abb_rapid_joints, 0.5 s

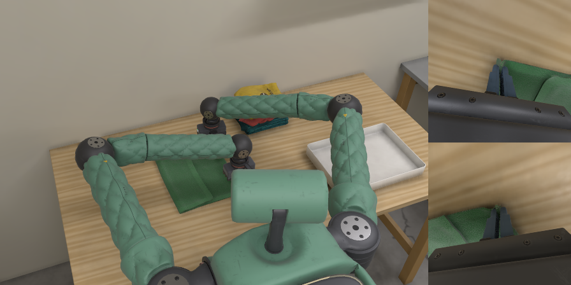R joints 93 34 -105 89 92 -77 -119, 860 -136 20, 0 0 -100, -9 -100 0, 5. L joints 94 13 -105 108 89 -76 97, 615 -155 30, 0 0 -100, -4 100 0, 4. Torso joints 586. Base. Camera -486 340 1389, 69 -25 -68, -35 -94 -1
T_ROB_R: MoveAbsJ [92.7,33.7,-104.6,89.3,91.8,-76.6,-119.4], vmax, fine, tool0;
T_ROB_R: g_MoveTo 5.2;
T_ROB_L: MoveAbsJ [94.3,13.5,-104.5,108.3,89.3,-75.5,96.9], vmax, fine, tool0;
T_ROB_L: g_MoveTo 4.3;
Set_torso [586.2];
Set_base [0.0,0.0,0.0];

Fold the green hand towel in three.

T_ROB_R: MoveAbsJ [94.6,32.3,-104.9,89.5,91.6,-80.2,-118.7], vmax, fine, tool0;
T_ROB_R: g_MoveTo 1.4;
T_ROB_L: MoveAbsJ [95.4,16.0,-103.0,110.6,89.8,-73.5,96.6], vmax, fine, tool0;
T_ROB_L: g_MoveTo 0.0;
Set_torso [584.9];
